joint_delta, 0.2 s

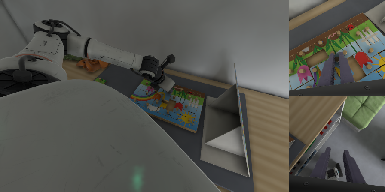R joints 102 63 -74 132 -82 108 98, 360 -271 305, 22 -12 -97, -49 -87 0, 34. L joints 65 79 -88 116 -137 51 62, 501 398 87, 57 8 -82, 12 -99 -1, 12. Torso joints 382. Base. Head 55 47. Camera 116 65 571, 39 56 -73, 82 -57 0

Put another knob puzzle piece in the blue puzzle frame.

L507470482519472517526488 B500500500
